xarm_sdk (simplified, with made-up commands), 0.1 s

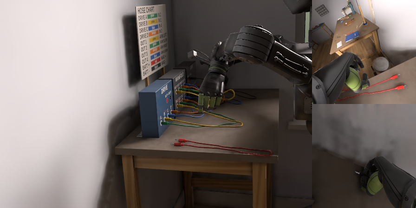R 508 -628 -4, 23 -3 -97, -10 -99 1, 0, tips 17 35 106, 19 56 108, 6 44 68, -10 40 60, -21 40 54. L 398 283 138, 24 0 -97, 1 -100 0, 9, tips 18 -30 106, 18 -65 108, 7 -43 74, -10 -40 66, -22 -39 59. Base. Camera 137 1486 504, 32 -91 -26, -95 -31 -7
right.set_servo_cartesian([508.5, -627.9, -3.8, 179.5, -13.1, -5.9])
right.set_gripper_position(0)
right.move_thumb(17.1, 34.6, 105.7)
right.move_index(19.3, 55.7, 107.6)
right.move_middle(6.5, 43.6, 67.8)
right.move_ring(-9.7, 40.0, 60.1)
right.move_little(-21.0, 39.9, 54.3)
left.set_servo_cartesian([397.9, 283.1, 138.0, 179.8, -13.8, 0.4])
left.set_gripper_position(82)
left.move_thumb(17.6, -29.7, 106.3)
left.move_index(17.5, -64.5, 107.9)
left.move_middle(6.7, -43.4, 73.7)
left.move_ring(-10.0, -40.5, 65.6)
left.move_little(-21.6, -38.8, 59.3)
base.move(0.0, 0.0, 0.0)

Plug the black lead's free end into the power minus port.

right.set_servo_cartesian([508.6, -628.1, -0.1, 179.5, -13.1, -5.9])
right.move_thumb(18.7, 48.3, 98.3)
right.move_index(21.4, 41.9, 99.2)
right.move_middle(6.5, 43.6, 65.2)
right.move_ring(-9.8, 40.0, 58.6)
right.move_little(-21.0, 40.5, 52.6)
left.set_servo_cartesian([397.9, 283.1, 138.0, 179.7, -13.7, 0.4])
left.set_gripper_position(85)
left.move_thumb(17.1, -30.1, 106.4)
left.move_index(17.5, -64.1, 107.2)
left.move_middle(6.6, -43.4, 73.8)
left.move_ring(-10.0, -40.5, 65.8)
left.move_little(-21.4, -38.8, 59.3)
base.move(0.2, 0.0, 0.0)
